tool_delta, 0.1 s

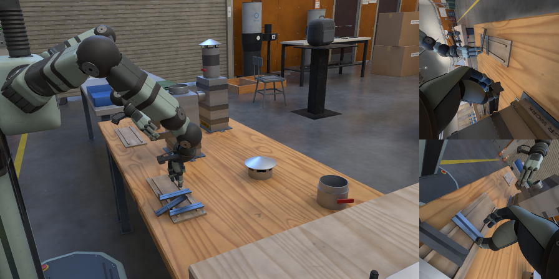R -120 457 889, 0 100 0, -43 0 90, 33, tips 12 17 104, 20 62 105, 6 62 105, -8 34 56. L -222 397 1144, 59 76 26, -35 -5 93, 0, tips 12 -32 105, 20 -45 105, 4 -43 105, -8 -37 46. Base. Camera 521, -1 34 94, 100 4 0

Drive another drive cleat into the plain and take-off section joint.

R500500500500500500499t500499500i500500500m500500500r500500500 L499500502499498501500t499489496i499504499m500508496r500500500 B500500500
